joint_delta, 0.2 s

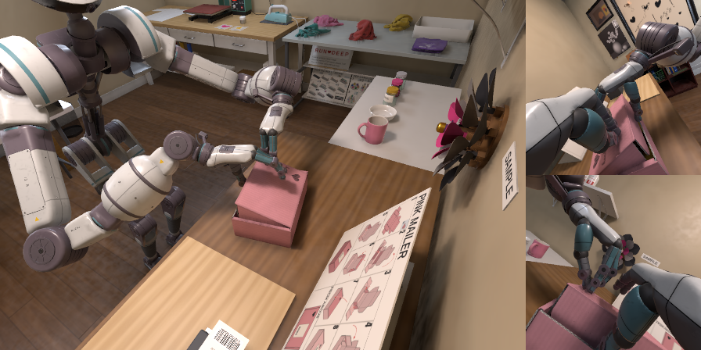R joints 64 30 -46 121 8 -62 42, 745 18 125, 52 21 -83, 77 30 56, 114, tips 21 -10 152, 30 125 155, 6 125 155. L joints 70 39 -32 105 86 -67 -31, 727 92 144, 12 -32 -94, -31 89 -34, 0, tips 19 -53 152, 30 -64 155, 6 -64 154. Torso joints 434. Base. Camera 1099 -491 698, -42 61 -67, 85 53 -6

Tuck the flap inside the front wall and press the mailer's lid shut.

R494501500496491514501502t499499499i500499500m500500500 L497499499500500501499500t504487495i499510495m500504498 B500500500
